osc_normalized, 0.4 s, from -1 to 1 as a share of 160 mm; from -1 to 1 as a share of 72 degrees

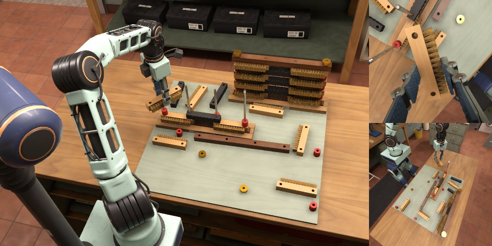R 518 81 1095, -1 0 -100, -66 -75 1, 39. Base. Camera -403 -382 2131, 60 26 -76, 27 -96 -11

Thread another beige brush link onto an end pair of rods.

[0.317, 0.037, 0.240, -0.001, 0.001, -0.436, 0.56, 0.000, 0.000, 0.000]
